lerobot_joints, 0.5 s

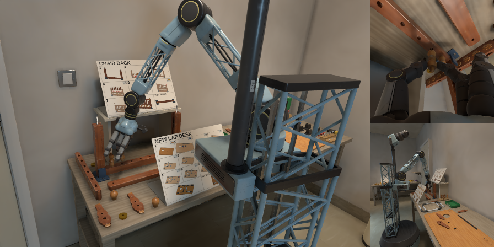R joints -28 41 16 112 -14 16 -91, 550 459 876, 10 23 -97, -80 60 5, 19, tips 0 -23 175, 30 106 172, 0 19 177, -30 106 171. Torso joints 532. Base. Camera -628 640 1469, 85 -38 -35, -39 -92 6
{"j1.pos": -28.0, "j2.pos": 40.7, "j3.pos": 15.9, "j4.pos": 112.1, "j5.pos": -14.3, "j6.pos": 15.7, "j7.pos": -90.6, "grip.pos": 12, "thumb_x.pos": 0.0, "thumb_y.pos": -22.6, "thumb_z.pos": 175.4, "index_x.pos": 30.3, "index_y.pos": 105.7, "index_z.pos": 171.8, "middle_x.pos": 0.0, "middle_y.pos": 19.3, "middle_z.pos": 177.2, "ring_x.pos": -30.3, "ring_y.pos": 106.3, "ring_z.pos": 171.4, "t1.pos": 532.3, "forward.pos": 0.0, "left.pos": 0.0, "turn_left.pos": 0.0}

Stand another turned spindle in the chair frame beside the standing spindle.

{"j1.pos": -28.6, "j2.pos": 41.3, "j3.pos": 15.3, "j4.pos": 112.1, "j5.pos": -14.5, "j6.pos": 14.4, "j7.pos": -90.3, "grip.pos": 3, "thumb_x.pos": 0.0, "thumb_y.pos": -12.4, "thumb_z.pos": 171.9, "index_x.pos": 30.3, "index_y.pos": 108.3, "index_z.pos": 170.0, "middle_x.pos": 0.0, "middle_y.pos": 3.6, "middle_z.pos": 171.1, "ring_x.pos": -30.3, "ring_y.pos": 105.9, "ring_z.pos": 171.6, "t1.pos": 532.2, "forward.pos": 0.0, "left.pos": 0.0, "turn_left.pos": 0.0}
